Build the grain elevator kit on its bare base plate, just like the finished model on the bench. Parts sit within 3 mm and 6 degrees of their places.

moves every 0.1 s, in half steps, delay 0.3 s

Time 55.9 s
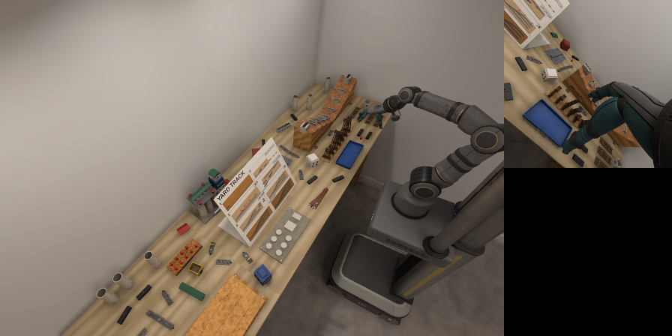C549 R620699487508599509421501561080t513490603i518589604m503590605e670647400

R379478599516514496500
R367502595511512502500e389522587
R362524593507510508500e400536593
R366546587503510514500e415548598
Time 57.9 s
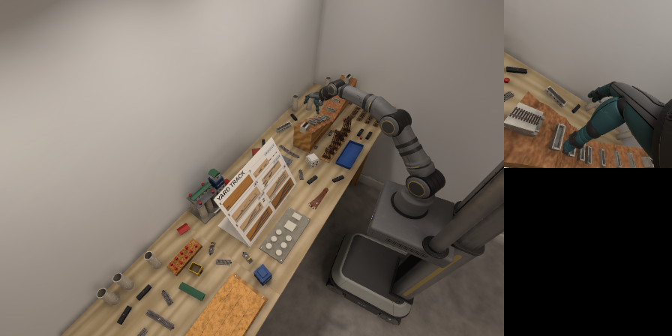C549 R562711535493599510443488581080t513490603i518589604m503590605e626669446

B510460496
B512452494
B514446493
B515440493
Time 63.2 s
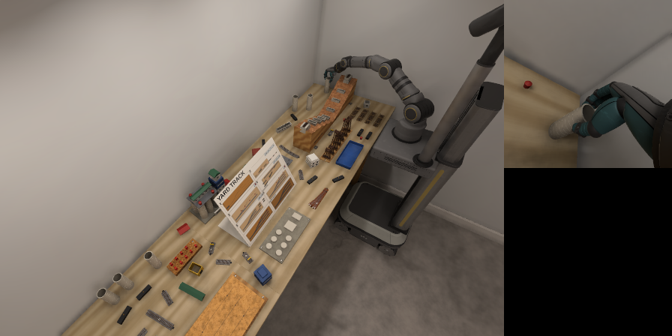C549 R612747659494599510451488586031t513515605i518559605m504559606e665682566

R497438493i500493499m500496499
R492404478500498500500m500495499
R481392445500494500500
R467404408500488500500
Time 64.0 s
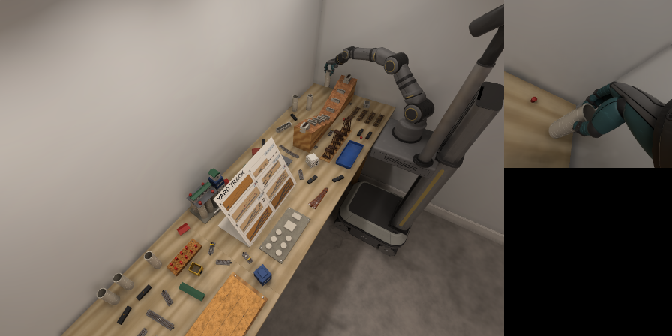C549 R607726645493599510446488583029t513518604i518559605m503560606e667666555

R451440358500482500500
R451440358497482499500
R452440360497482499500
R452440362497482499500
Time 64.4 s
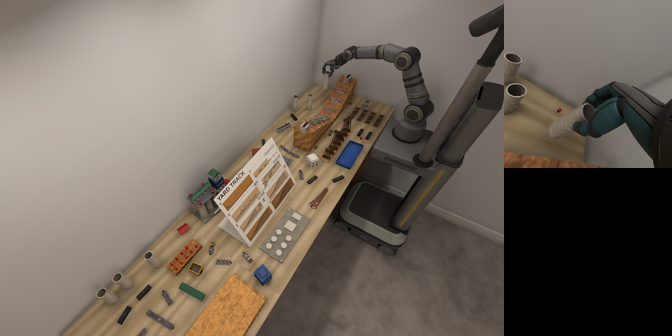C549 R598716621492599510438487577029t513518604i518559605m503560606e670655540

R452440360500482500500
R452438360500482500500
R452438360500482500500
R452438362498482501500
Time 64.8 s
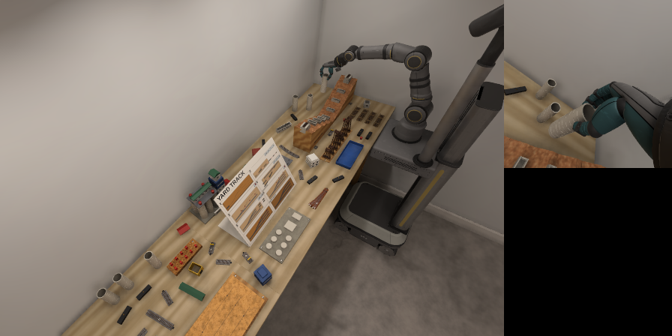C549 R590705596491599509430488570029t513518604i518559605m503560606e675649528

R450440363498482501500
R450440361499482498500
R453444359499482498500
R456450356500482500500
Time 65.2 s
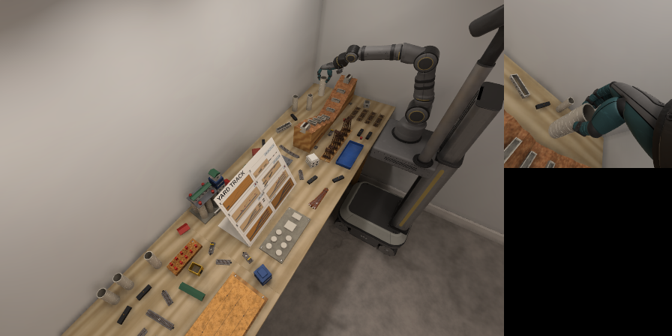C549 R581694572490599508423487562029t513518604i518559605m503560606e678647521

R464464353498480501500
R471484349498478501500
R483506346498478501500
R493526346500478500500
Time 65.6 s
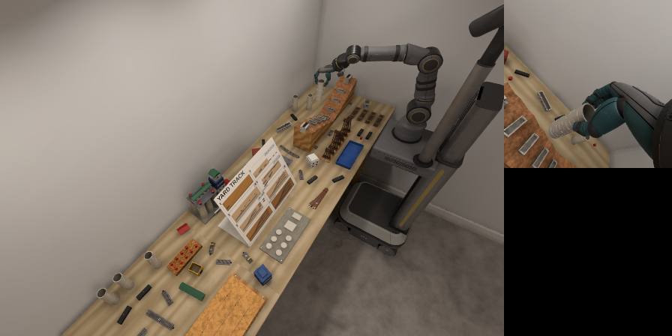C549 R573686546490599507416488553029t513518604i518559605m503560606e678647517

R501540350500478500500
R506548350500478500500
R507552354500478500500
R508554356500478500500
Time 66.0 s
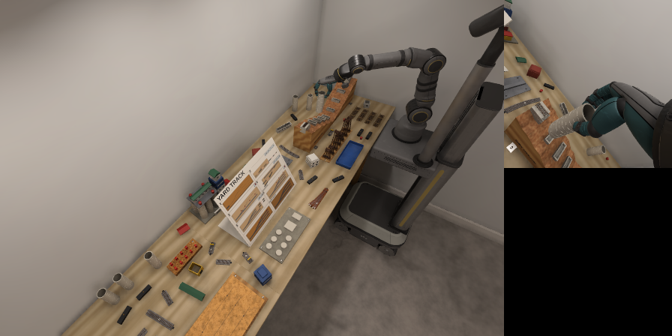C549 R571689519489599505410488542029t513518604i518559605m503560606e679646514

R508548375498482501500
R506536404497486499500
R503522441498492501500
R503510473
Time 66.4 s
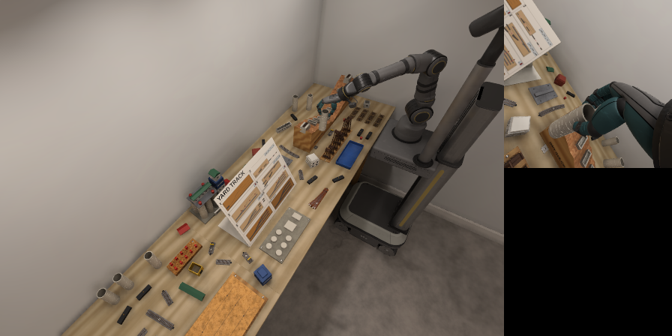C549 R572698494488599504405487530029t513518604i518559605m503560606e677647512

hold
R501498502500498500500
hold
hold
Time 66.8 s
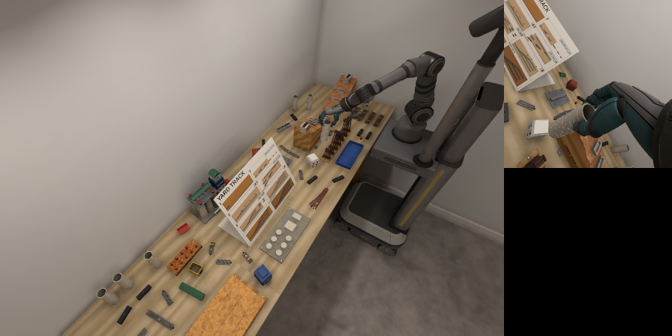C549 R572701486488599503404487527029t513518604i518559605m503560606e676647511

hold
hold
hold
R500498506
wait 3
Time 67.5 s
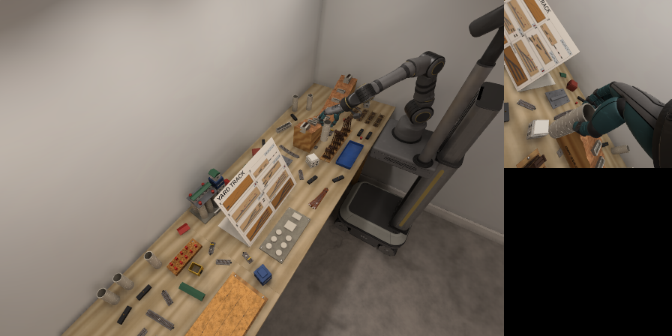C549 R572701486488599503404487526029t513518604i518559605m503560606e676647511

hold
B500503500
B500512500
B500526500
B500539499
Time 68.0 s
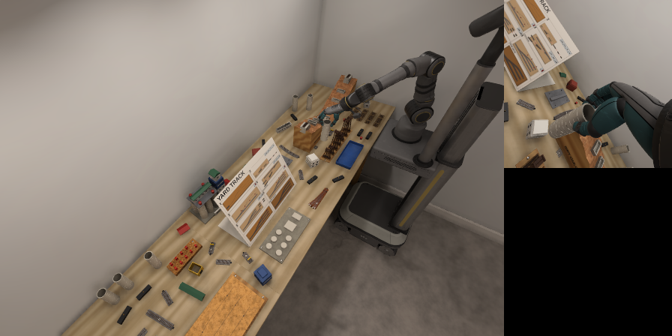C549 R572701487488599503404487526029t513518604i518559605m503560606e676647511

B501551499
B501559499
B501564499
B500566499
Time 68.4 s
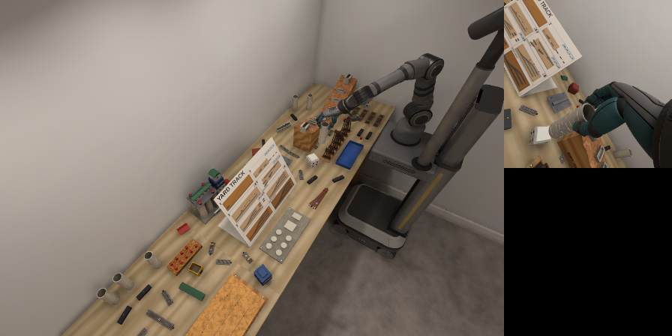C549 R566701478488599503404487526029t513518604i518559605m503560606e667647499

B500565499
B500561499
B501553499
B501543499
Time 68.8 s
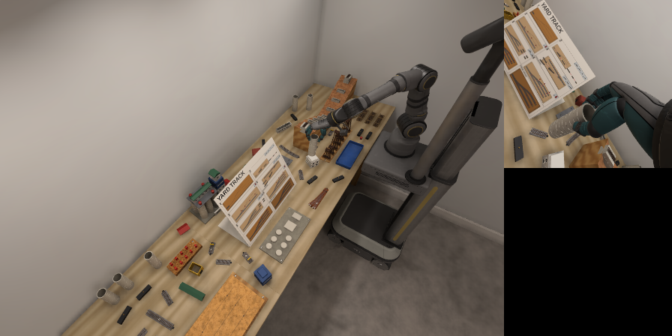C549 R549701457488599503404488526029t513518604i518559605m503560606e651647478

B500531499
B500517500
hold
hold
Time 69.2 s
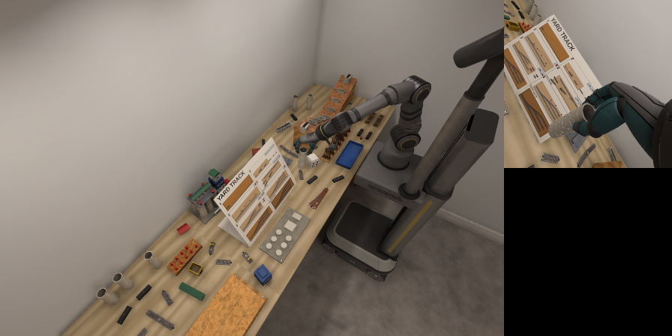C549 R537701440488599503404488526029t513518604i518559605m503560606e640647463

hold
hold
Ri499493498m501495498
hold
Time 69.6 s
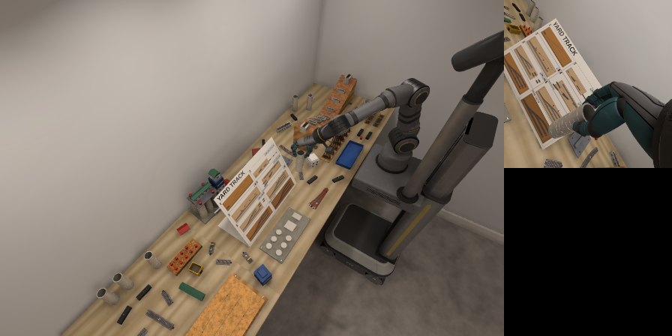C549 R536701439488599503404487527029t513518604i518559605m503560606e639647462

hold
R495510481500496500500
R489524455500490500500
R482540423500484500500
